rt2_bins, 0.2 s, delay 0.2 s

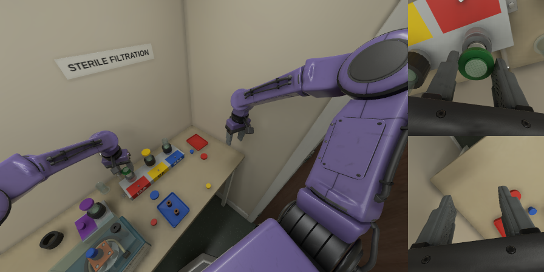R 451 -400 231, 0 0 -100, 8 100 0, 56. L 631 105 122, 7 -1 -100, 19 98 0, 44. Base. Camera 121 -42 696, 63 -36 -69, -50 -87 0

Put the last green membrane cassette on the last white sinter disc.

0 128 128 128 128 128 128 103 128 128 123 128 128 128 148 128 128 128
